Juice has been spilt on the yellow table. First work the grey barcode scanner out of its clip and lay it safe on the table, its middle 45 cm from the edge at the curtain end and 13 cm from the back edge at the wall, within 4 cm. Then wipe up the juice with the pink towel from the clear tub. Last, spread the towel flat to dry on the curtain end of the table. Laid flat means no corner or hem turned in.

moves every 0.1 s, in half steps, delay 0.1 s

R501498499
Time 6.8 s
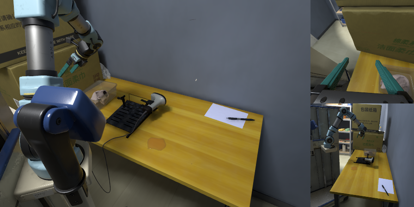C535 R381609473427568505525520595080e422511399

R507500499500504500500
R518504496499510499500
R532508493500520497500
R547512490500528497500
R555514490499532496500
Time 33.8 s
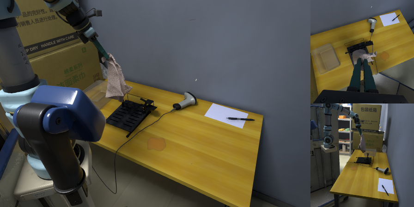C535 R446581453537589525556499417007e422498353

R581504423501538496500
R581508423500538497500
R579510423500538497500
R576512423500538497500
R576512423499538499500
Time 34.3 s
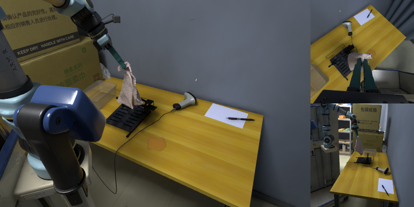C535 R469584432546588511524500403006e419498343

R574512425500538500500
R574514425500538500500
R574512425499538499500
R574514425499538499500
R574514425499538499500
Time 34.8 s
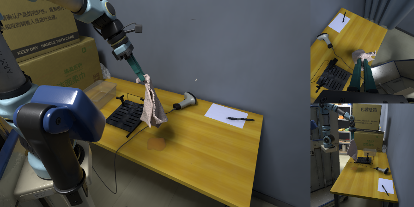C535 R490588412546588495488500401006e418499342

R574514425499538499500
R572514425500538500500
R570514423500538500500
R567514417499538499500
R562516412499538499500
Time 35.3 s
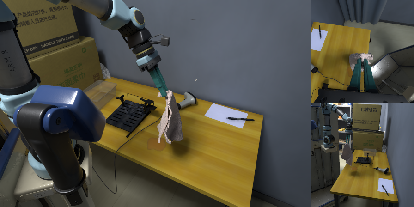C535 R510592390541589478454500411006e423498348

R553518409500538497500
R546520405499536499500
R539522401499534499500
R533522401500532500500
R530524401500530500500
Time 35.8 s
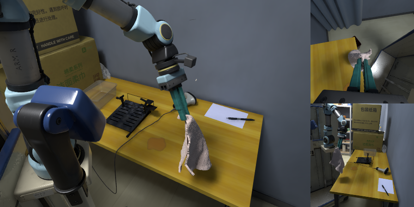C535 R524598364532588466427500432006e431498353

R528530404499530499500
R525550421499526499500
R519564443499520499500
R510544470
R501512490
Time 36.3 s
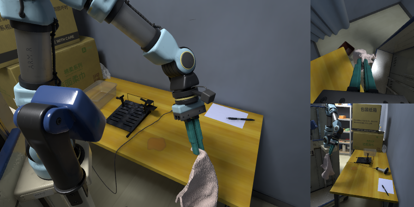C535 R530611343523588459413500451006e444500358

hold
R500498500500502500500
hold
hold
R501542501
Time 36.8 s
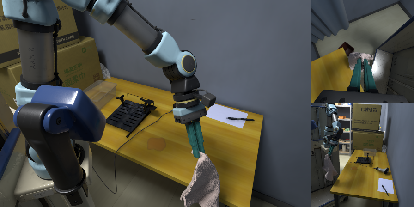C535 R531611343523588459413500451006e445501359

R504584504500502500500
R506598506
R504596507
R503594508
R503594508
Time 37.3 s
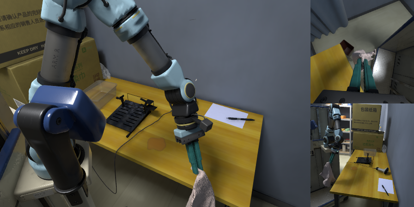C535 R532634344522588458412499452006e460507369

R506596508
R506596508
R504592510
R507586516
R517564531
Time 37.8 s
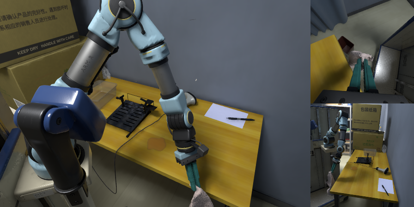C535 R533661347522588458412499452006e479523387

R524538546
R529522554
R530516558
R530510558501500499500
R530508558
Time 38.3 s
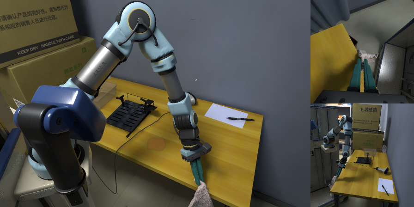C535 R541671361522588459412500452006e486534395

R532504562
R532502562
R530500563
R530500563
R532500565
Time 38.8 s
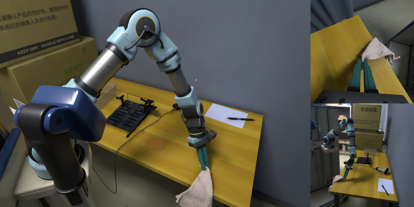C535 R549672378523588459412500452006e489538398

R530500563
R530500563500496500500e514522506
R532500565499492499500e514522506
R533498566499486496500e507522516
R532500568499480496500
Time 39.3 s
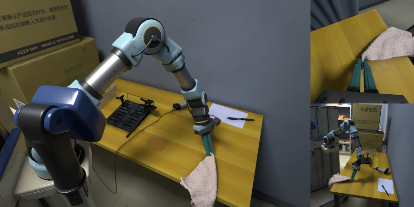C535 R558672396525588459415500448006e492544400

R530500569496472496500
R530500572494466494500
R530500572496464493500
R530498572496464493500
R530498572494466494500
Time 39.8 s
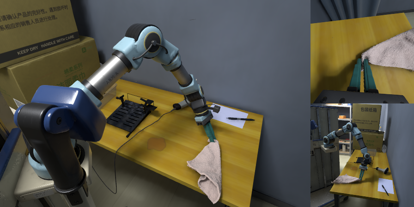C535 R566672416540585465433501426006e490550408

R529500568496468496500
R522500549496474496500
R513498535499480496534
R506498520
R503498503500496500500
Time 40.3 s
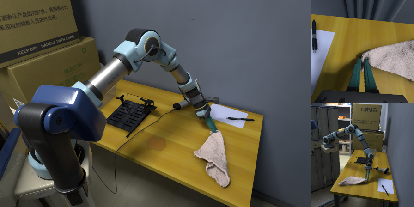C535 R572673430550582473452500412013e489555413

hold
hold
hold
hold
hold
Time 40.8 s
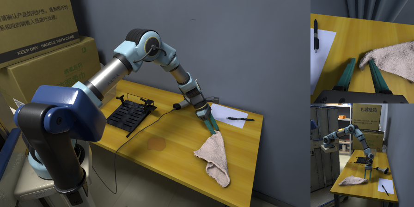C535 R572673431551582473453500412040e489555413

R500498500
hold
R499492499
R499474499
R494452494
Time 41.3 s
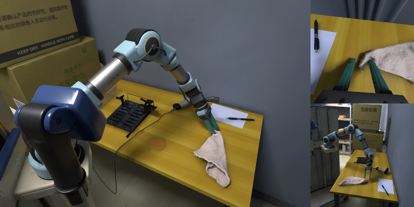C535 R572671431551582473453500412040e489555413

R481434482500496500500
R467428468500492500503
R453432454500488500500
R446438444499488499505
R443440441499488499500
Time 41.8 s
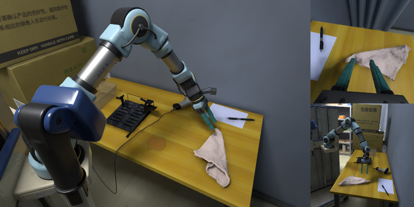C535 R564654422553582477459500409045e481538406

R442442442500486500500
R443442441500486500500
R443442444500486500504
R444444445500488500500
R453452451497490500500
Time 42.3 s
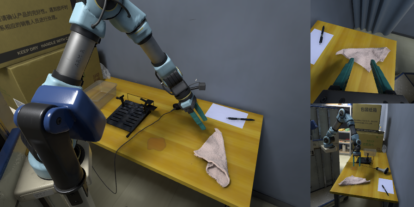C535 R548638406556581484472501404049e464517393

R466464463497492500500
R477478478500496500500
R489490489500498500500
hold
hold
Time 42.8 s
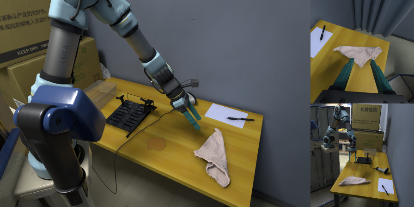C535 R541631399558581487478500403049e455509384

R501516499
R503534500500502497497
R504556499499502493500
R506572500499502493496
R506584500499502493500
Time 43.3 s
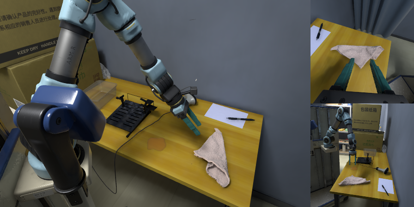C535 R542641399560579485476500403043e458514391

R506588497497502492500
R506584497500502492500e579558516
R506576500501502493497e585554494
R507560499e571546488
R506546500500500497500e556536488
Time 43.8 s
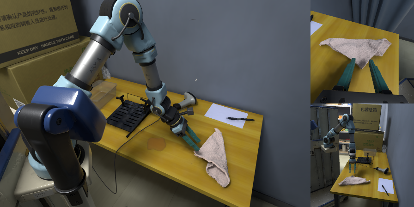C535 R544664399564575483474500403040e476529401

R504534499e547530484
R503530497500500500500e541526481
R503528497e535524484
R504524499e528522491
R503512500e516512496
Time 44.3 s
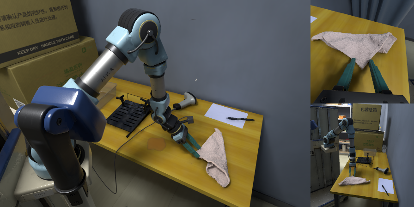C535 R545674398565574482474500403040e489538397

hold
hold
R499498499500500500490
hold
hold
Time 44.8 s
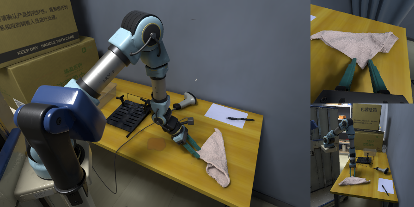C535 R545675398565574483474500403031e491540397

hold
R500500500500500500490
hold
hold
R499498499
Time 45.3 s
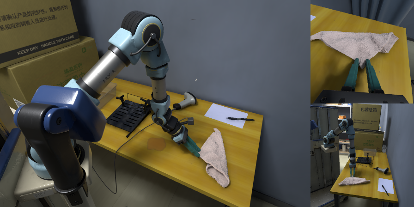C535 R546675398565574483474500403020e491540397

R499498499500500500490
hold
R500498500500500500497
R500500500500500500495
hold
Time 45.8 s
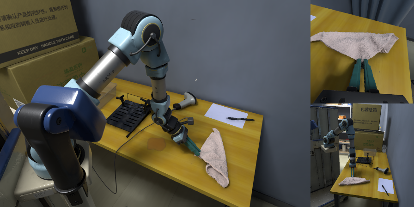C535 R545675398565574483474500403006e491540397

R499498499500500500504
R499498499500500500495
hold
hold
hold
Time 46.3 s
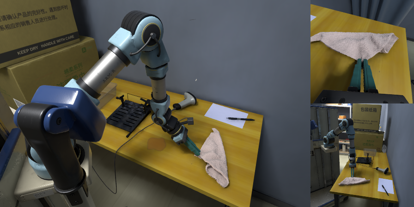C535 R545675398565574482474500403006e491540397

hold
hold
R507480499501500501500e500484477
R514460497501500504500e497466458
R521444496501500504500e483454458
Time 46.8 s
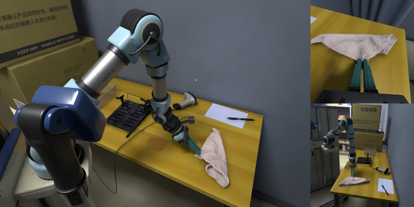C535 R546672398564575483474500403006e491538395

R527436496501500504500
R534436494501500507500
R544442493503500508500
R552452490503500508500
R558462490500500508500
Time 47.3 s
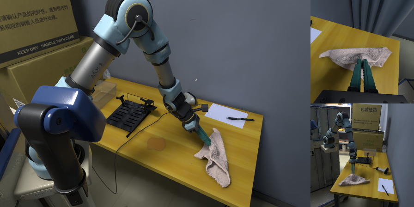C535 R556656397560579484474500403006e484526386

R562468491500500508500
R566474490503500508500
R568484488504500510500
R568494488503500511500
R568506488501500510500
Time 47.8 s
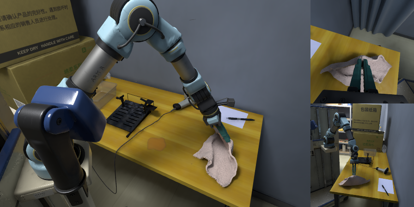C535 R575649394552584486474500404006e488527378

R568518488503498508500
R566526490504498510500
R564530490504500510500
R557538491503500508500
R549548493503500508500
